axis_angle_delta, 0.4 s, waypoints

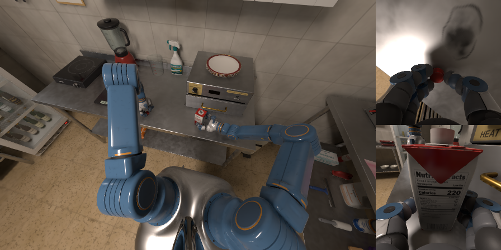R 513 43 43, 30 93 -20, 95 -31 0, 50, tips 0 -38 116, 15 34 117, -15 35 117. L 501 427 36, 0 0 -100, 82 -57 0, 16, tips 0 20 116, 16 -18 118, -15 -19 118. Camera 47 17 730, 51 13 -85, 25 -97 0

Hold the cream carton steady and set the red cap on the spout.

right position: 0.0 0.0 0.0; rotation: -0.93 0.36 -0.07 0.1; gripper: 3.5; thumb: 0.0 0.9 -0.2; index: -0.1 -0.7 -0.2; middle: 0.0 -0.7 -0.2
left position: 1.1 -15.8 0.1; rotation: -0.81 0.58 0.08 0.1; gripper: 0.1; thumb: 0.0 -0.4 -0.2; index: -0.1 0.3 -0.2; middle: 0.2 0.4 -0.2
